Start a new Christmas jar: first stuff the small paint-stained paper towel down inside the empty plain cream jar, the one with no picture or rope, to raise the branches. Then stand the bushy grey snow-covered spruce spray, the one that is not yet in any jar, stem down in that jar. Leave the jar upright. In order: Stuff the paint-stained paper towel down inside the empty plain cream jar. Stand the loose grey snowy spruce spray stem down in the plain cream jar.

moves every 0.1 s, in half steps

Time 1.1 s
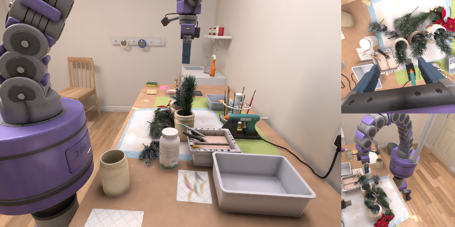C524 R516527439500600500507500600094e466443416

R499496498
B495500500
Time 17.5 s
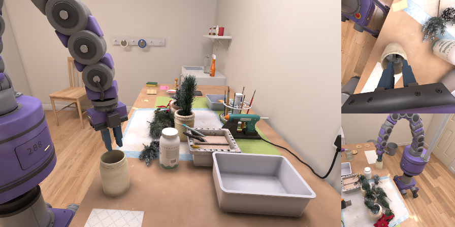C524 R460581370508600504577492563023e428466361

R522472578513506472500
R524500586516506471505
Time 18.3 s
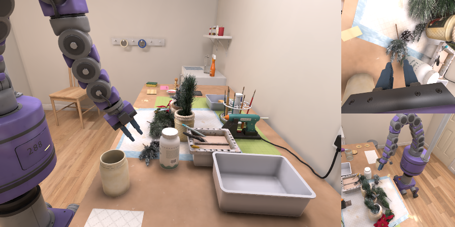C524 R471592399545587518571452552028e432476381

R509522506
hold
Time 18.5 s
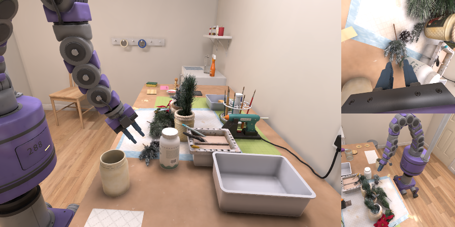C524 R472594400547586519570450550028e434480382

hold
hold
hold
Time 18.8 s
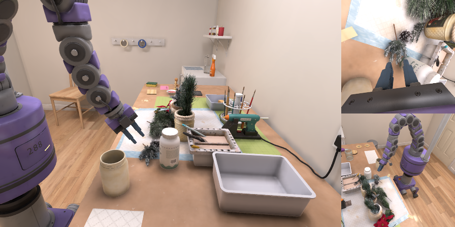C524 R472594400548586519570450550028e434480382

hold
R499500498
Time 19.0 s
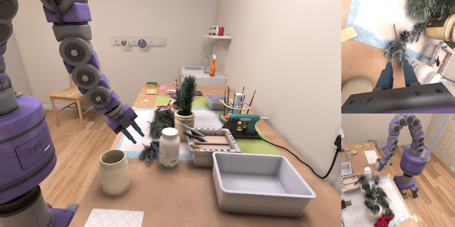C524 R472594400548586519570450550028e434480382

hold
hold
hold
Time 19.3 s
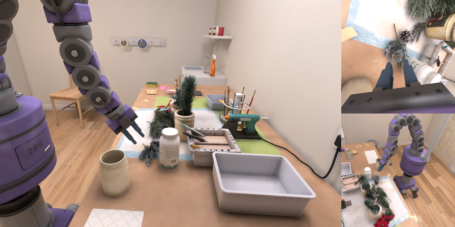C524 R472594400547586519570450550028e435480382

R507512514
R518526527
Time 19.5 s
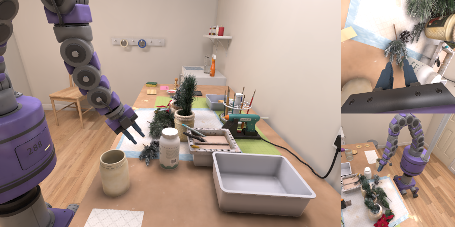C524 R473595401547586519570450550028e436482383

R523534524e531538533
R521536516e531540522
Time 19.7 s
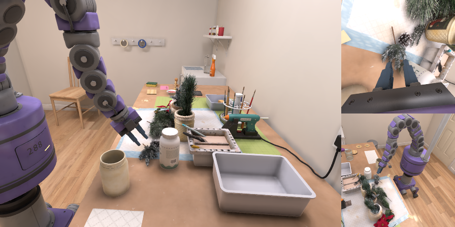C524 R476599404547586519570450550028e439486387

R518538511e531542516
R518536509
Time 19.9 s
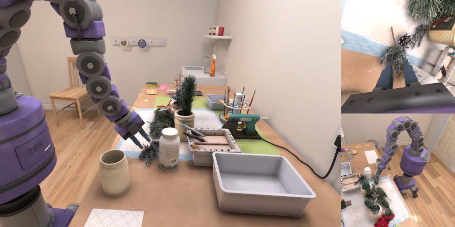C524 R478604405547586519571450550028e442490389

R514522503
R506508500
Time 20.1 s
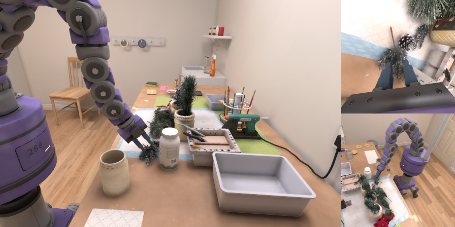C524 R480607406547586519571450550028e444493389

R502500499
R500498500500498498497
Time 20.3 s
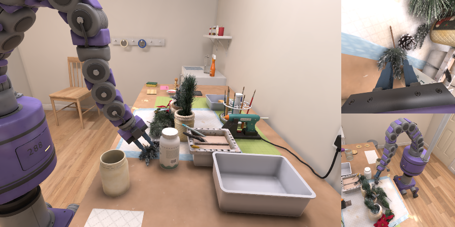C524 R480608406547586519571450550028e444494389

hold
R499496498500500500497
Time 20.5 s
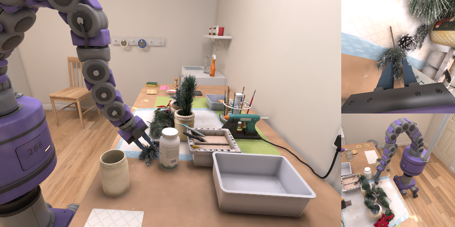C524 R480608406548586520570449551025e444494389

R499496498
R498498500500500500497
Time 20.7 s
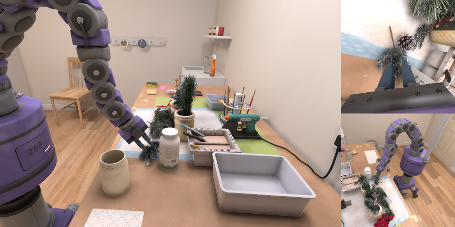C524 R480608406547586520570450551022e444494389

hold
R499496498500500500497
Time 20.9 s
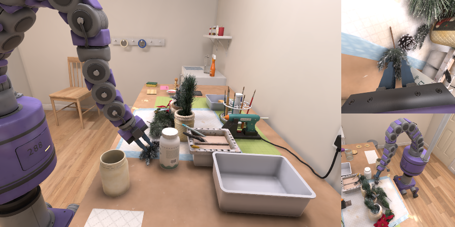C524 R480608406547586519570450551019e444494389

R499496498
R498496500500500500497
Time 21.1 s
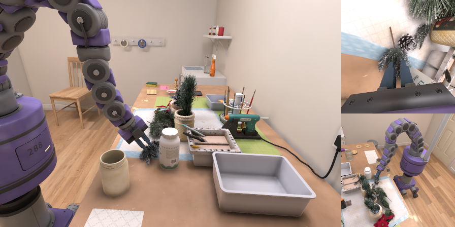C524 R480608406547586519570450551016e444494389

R498498500
R499498498500500498497
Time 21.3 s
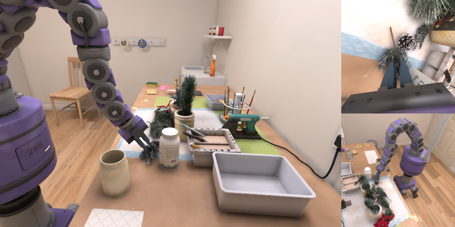C524 R480608406547586519570450551014e444494390

hold
hold
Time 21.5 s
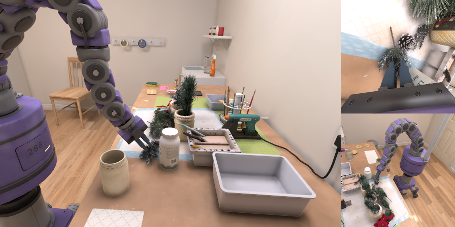C524 R480608406548586520570449551013e444494389

hold
hold
hold
R498496500
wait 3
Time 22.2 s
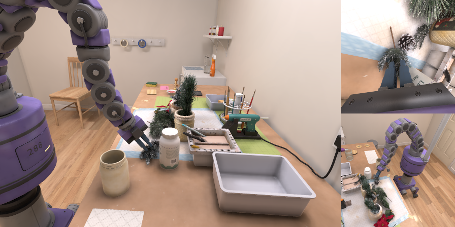C524 R480608406548586520570449551013e444494390

R497474497
R493448496
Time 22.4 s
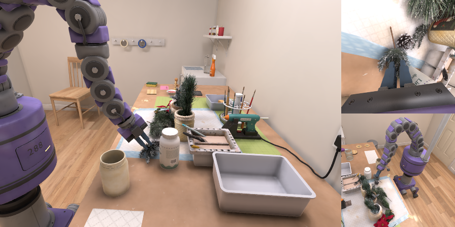C524 R480604406548586519570449551013e443492389

R489434493500502500500
R490434491496504501500
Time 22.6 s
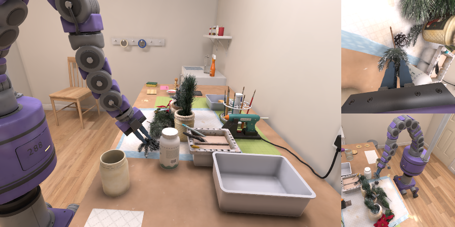C524 R479597405548586519570450550013e440486388

R491446487485508502500
R495456486475514500500
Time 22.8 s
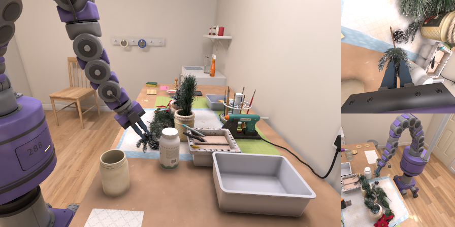C524 R479592404549587511572453551013e436479393

R495464486469516500500
R494464484467518500500
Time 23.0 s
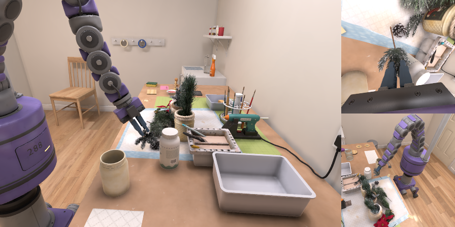C524 R478588402549587498575459552013e432476406

R493458478468518498500
R490454473468518498500
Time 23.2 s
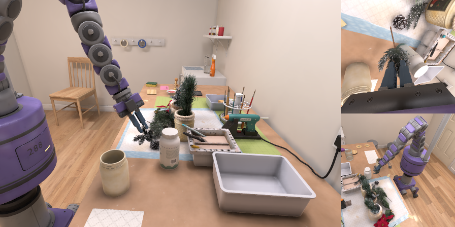C524 R478585400549586487578464551013e426475419

R487452468467518500500
R488452466467518500500
